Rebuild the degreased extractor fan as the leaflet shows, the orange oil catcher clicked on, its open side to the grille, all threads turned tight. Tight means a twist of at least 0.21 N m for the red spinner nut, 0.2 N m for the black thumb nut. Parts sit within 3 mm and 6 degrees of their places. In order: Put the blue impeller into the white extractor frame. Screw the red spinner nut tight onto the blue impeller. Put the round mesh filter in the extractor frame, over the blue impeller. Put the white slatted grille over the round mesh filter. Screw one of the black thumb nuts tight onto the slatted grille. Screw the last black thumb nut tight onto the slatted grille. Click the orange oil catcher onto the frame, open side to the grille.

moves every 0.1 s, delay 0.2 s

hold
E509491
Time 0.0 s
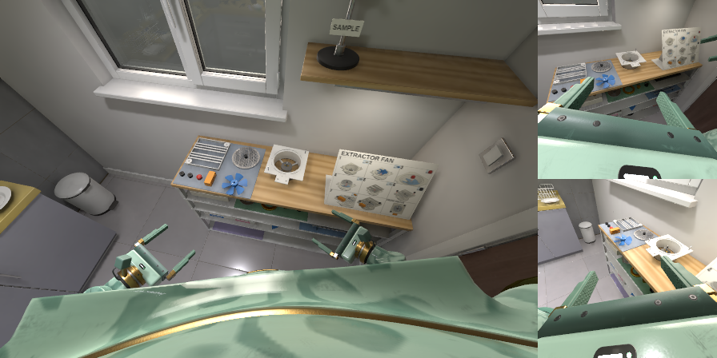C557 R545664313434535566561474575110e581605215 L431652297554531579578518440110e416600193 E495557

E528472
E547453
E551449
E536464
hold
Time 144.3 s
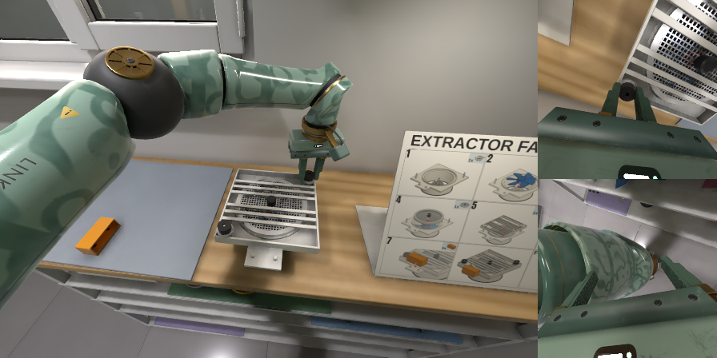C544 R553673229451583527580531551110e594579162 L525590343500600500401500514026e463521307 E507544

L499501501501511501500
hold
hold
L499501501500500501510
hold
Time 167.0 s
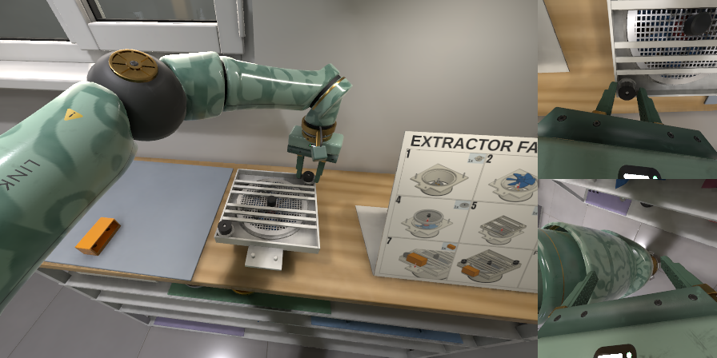C544 R553673229451583527580531551110e594579162 L525590343500600500405500532037e464522307 E507544

L500498500501466499500
L500493500501474499500
L499484500501487498500
L493479501502494494500
L484481503505494489500
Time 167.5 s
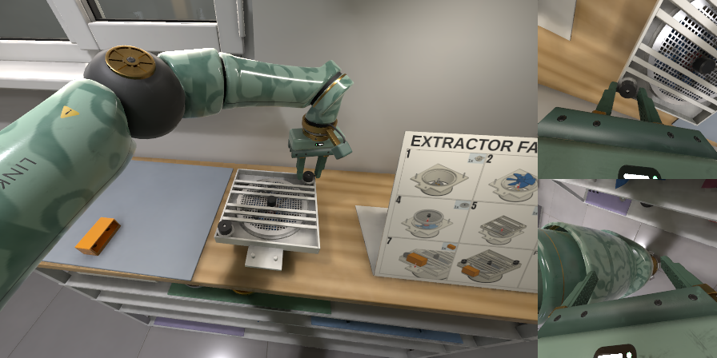C544 R552673229451583526580531551110e594579162 L525587343501600501401501486037e463519307 E507544

L475486504507493486540
L471490504507492485540
L471492504506491485540
L469493504506491485524
L466495503507491485500
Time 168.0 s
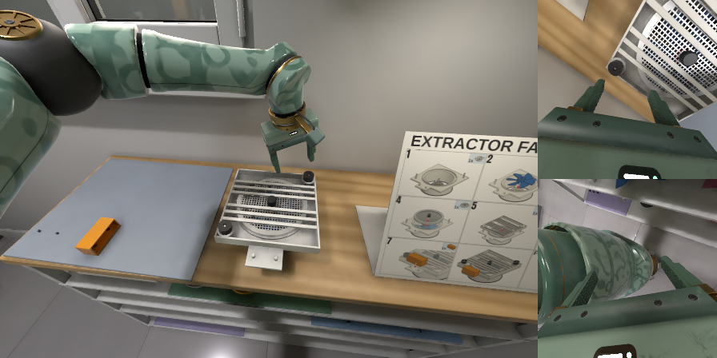C544 R553673229451583527580531551110e594579162 L512580346524596514408527473094e433515309 E507544

L463496503507491485500
L460496502506490486500
L457497501506489487500
L453499499505488489500
L448500497502487492500e452510469
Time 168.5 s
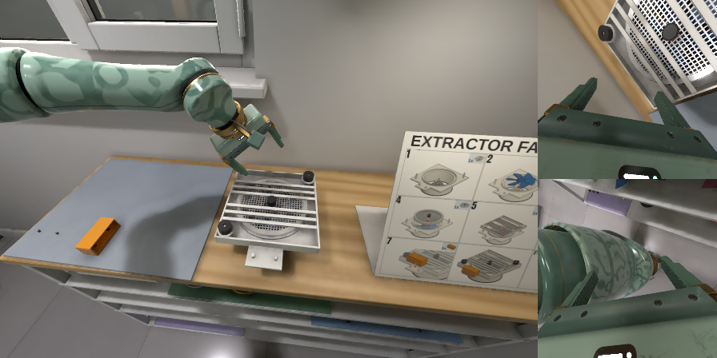C544 R553673229451583527580531551110e594579162 L492577347545583533426555462101e401521301 E507544

L446501495499487496500e458506467
L445502492497487498500e463508466
L446503489497486499500e466509464
L445504487497486500500
L446504485497486500500
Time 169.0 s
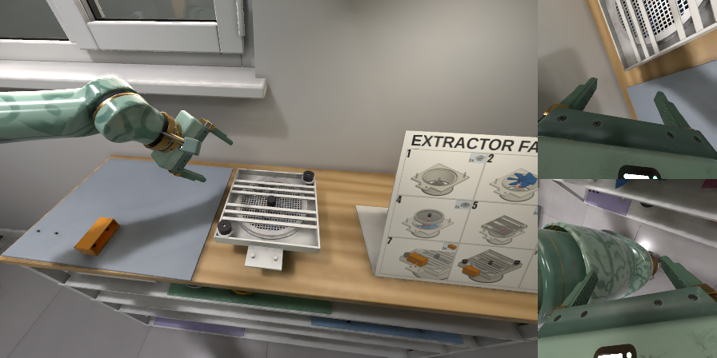C544 R553672229451583526580531551110e594579162 L462577344542579544443561445101e377526282 E507544

L446506483497486500500
L447507481495486502500
L450508479491486505500
L454509478488487507500
L457510477487487508500
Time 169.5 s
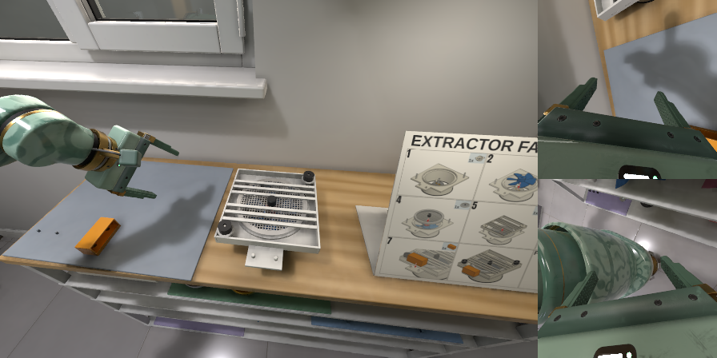C544 R553673229451583527580531551110e594579162 L434581335528584547459555427101e365535260 E507544

L460510477486488507500
L463511476484489506500
L466512476484490506500
L469513477484490506500
L472515478483490505500
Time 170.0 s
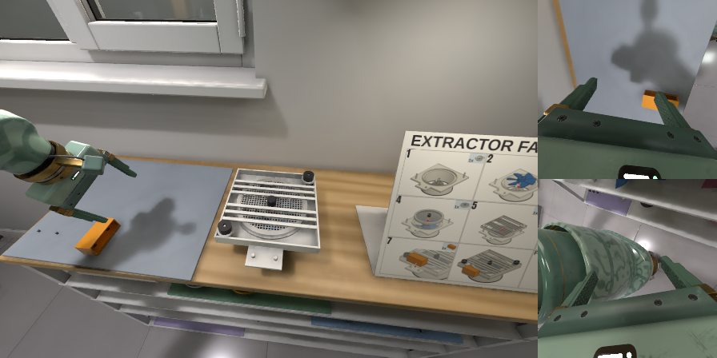C544 R553673229451583527580531551110e594579162 L414586323510595530470532410101e362539252 E507544

L474518479483491504500
L480519483485492503500
L488517489489494502500
L494511494494497501500
hold
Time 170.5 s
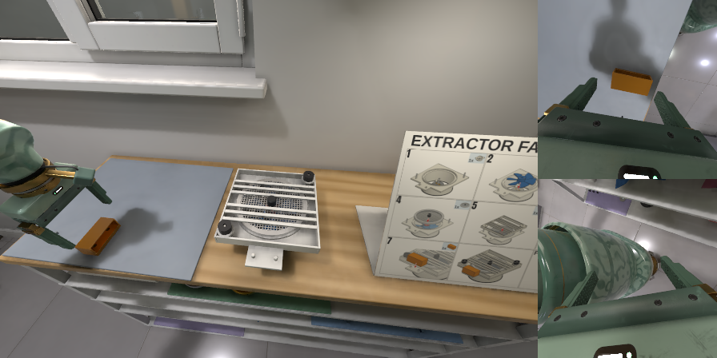C544 R553673229451583527580531551110e594579162 L400596312500600502486502401101e362540250 E507544

hold
L500500500
hold
L501504500
L503511499
L503517499
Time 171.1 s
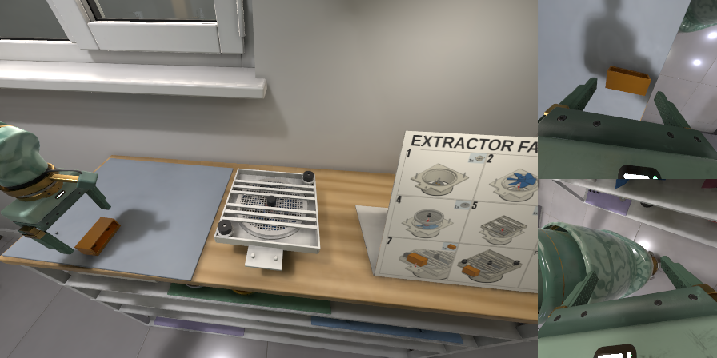C544 R553673229451583527580531551110e594579162 L399597312500600500486500401101e362540250 E507544

L501520500
L500520500
L500516500
L500511500500500500500
hold
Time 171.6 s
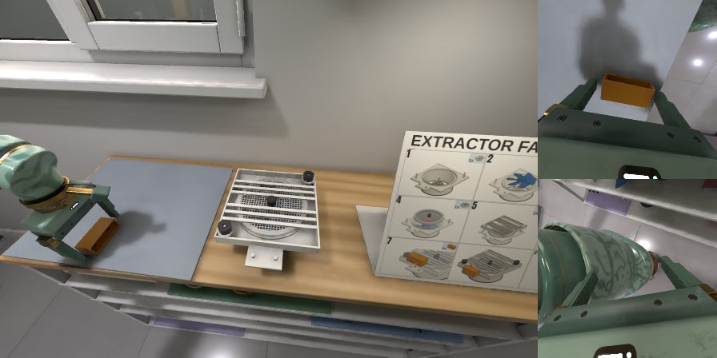C544 R553673229451583527580531551110e594579162 L400607311500600500486500401101e362540251 E507544

hold
L500499500500500500460
L500499500500500500460
L500500500500500500460
L500500500500500500490
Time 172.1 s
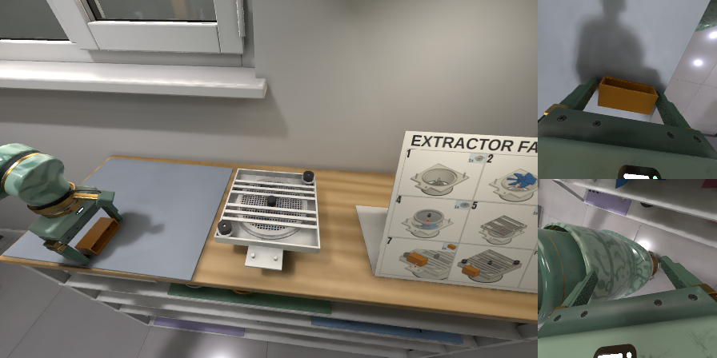C544 R553673229451583527580531551110e594579162 L400609312500600500486500401083e362540252 E507544

L500500500500500500490
L500500500500500500490
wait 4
L500491500502499500500
L501482500504497499500
L505476499507493498500
L510474498510489498500
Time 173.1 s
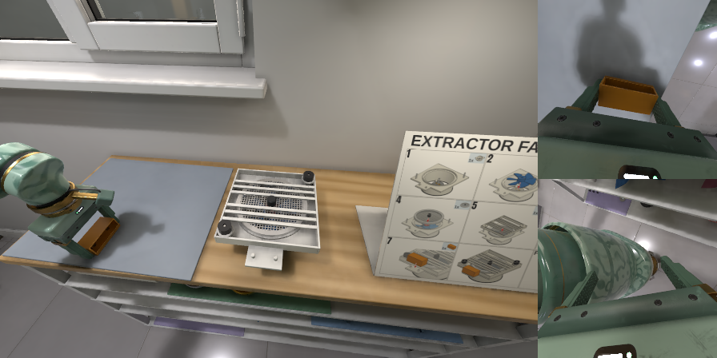C544 R553673229451583526580531551110e594579162 L400606312500600502488502401080e362541250 E507544

L518473495509487497500
L526473492505485496500
L531476489501484496500
L533481487497484496500
L534485486493484498500
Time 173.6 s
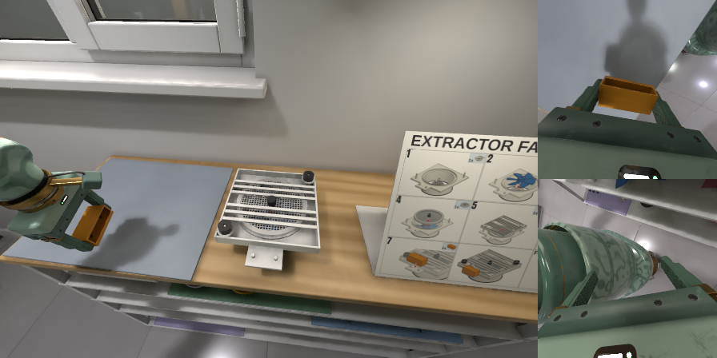C544 R553673229451583527580531551110e594579162 L410592309503599516512515402080e361540247 E507544

L533488486491485499500
L533490487491485501500
L534491487492485501500e514482538
L538491488495484500500e517481537
L540492488498483500500
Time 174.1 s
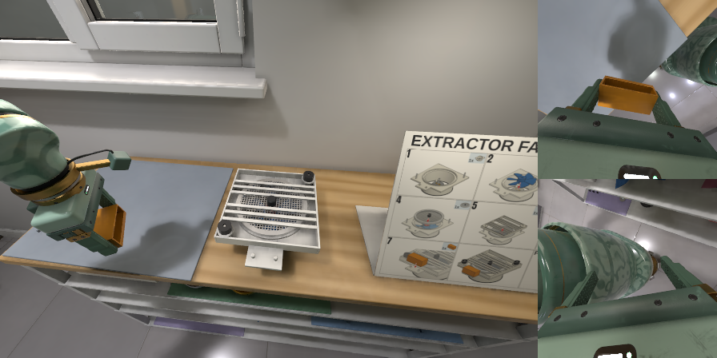C544 R553673229451583527580531551110e594579162 L428585301500600503541503409080e367533265 E507544

L542494489500482499500
L544495491500482499500
L545496492500482499500
L545497493500482499500
L544498495500482498500
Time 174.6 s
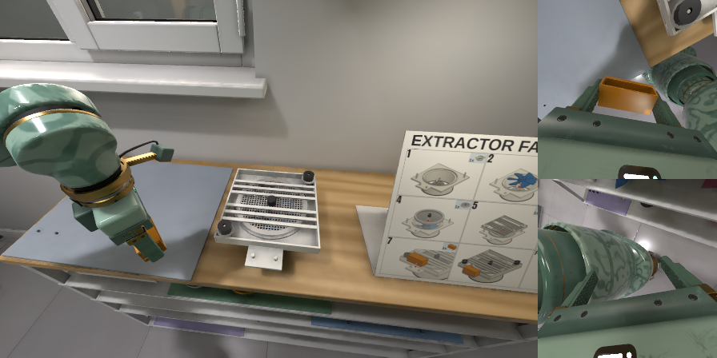C544 R553672229451583527580531551110e594579162 L450581295499600500568501427080e381525287 E507544

L545499496500482498500e541495532
L544501497501483496500e538501527
L543502498502483493500e533506521
L542503500501483493500
L542504501500483495500
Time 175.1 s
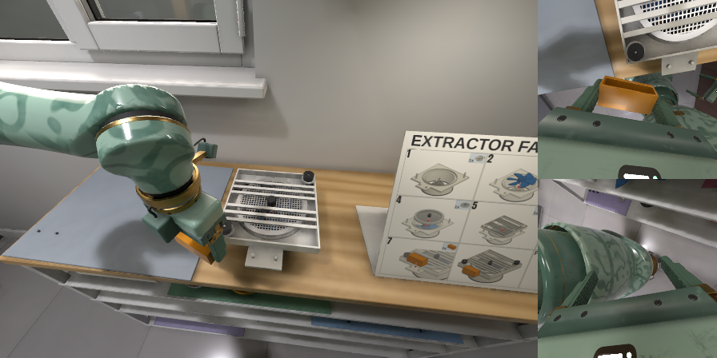C544 R552673229451583526580531551110e594579162 L474581293502600501589499454080e403524303 E507544

L540507500499484499500
L536509500498485502500
L525509500499489504500
L513509501500493504500
L505505501500496502500
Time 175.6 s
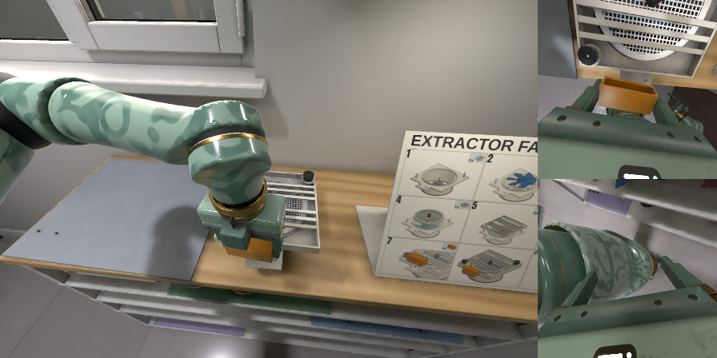C544 R552673229451583526580531551110e594579162 L495585292503600500598497482080e425527311 E507544

hold
hold
L500506500499501500500
L499512501
L499515501
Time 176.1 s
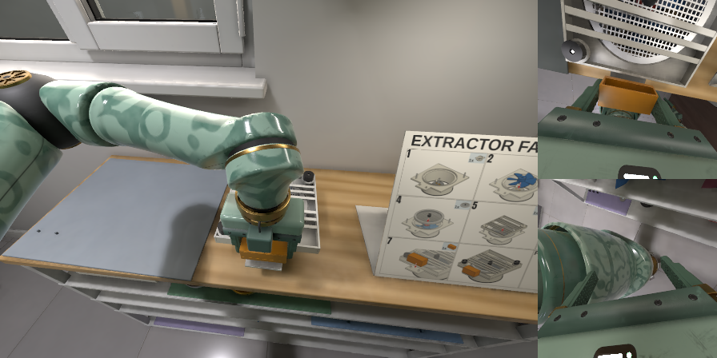C544 R553672229451583527580531551110e594579162 L497587293500600500599500487080e428529312 E507544

L499514500
L500513500
L500513501
L500511501
hold
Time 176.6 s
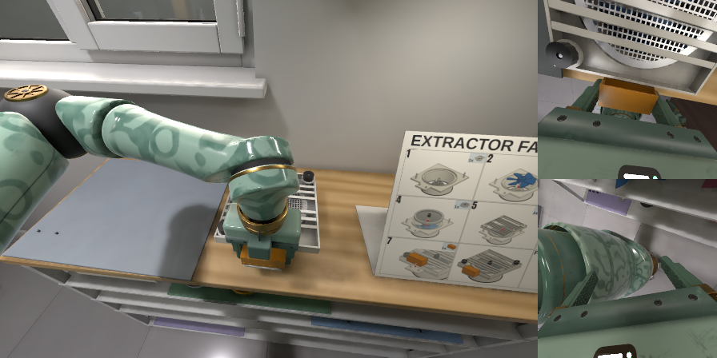C544 R553673229451583527580531551110e594579162 L497593293500600499599500487080e428533312 E507544

hold
L500506501
L500502501
L500500501
L500499500
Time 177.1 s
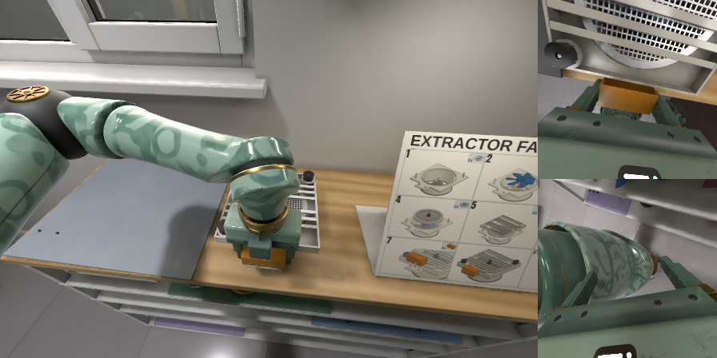C544 R553673229451583527580531551110e594579162 L497593293500600498599500487080e427533312 E507544

L500498500
hold
hold
L500498500501500500517
hold
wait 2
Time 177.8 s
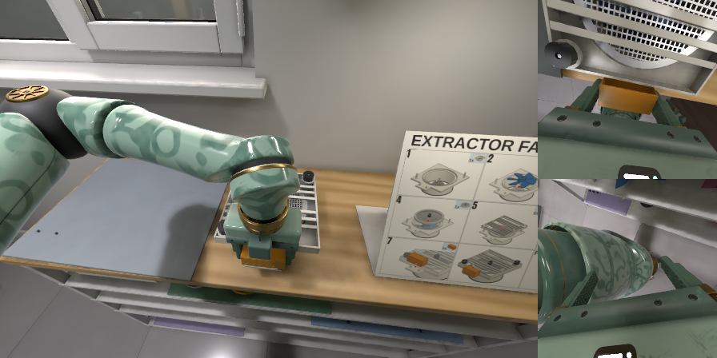C544 R553672229451583527580531551110e594579162 L497593293500600499599500487097e427532312 E507544

L499494500
L499483500
L496471500500499500500
L491461501500496500500
L480461503500493500500
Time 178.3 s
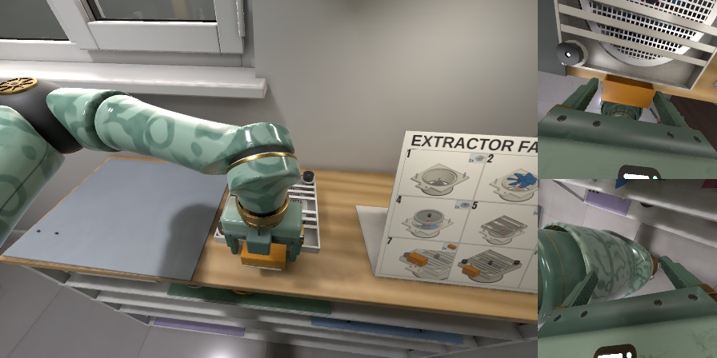C544 R552672229451583527580531551110e594579162 L496586293500600499599500487097e426528311 E507544

L467467506500492500500
L456476506500492500500
L451483505500492500500
L449489503499492500500
L448492500500491500500
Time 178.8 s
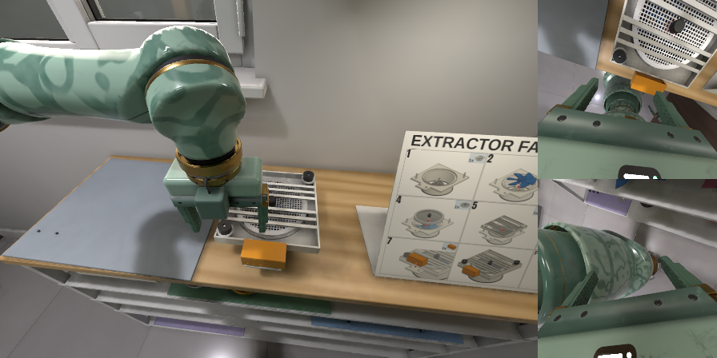C544 R553672229451583527580531551110e594579162 L480571296500600500600500500097e411520306 E507544

L449495497500491501500
L451497494500492501500
L458499493500494501500
L469500494500495501500
L482500496499497501500
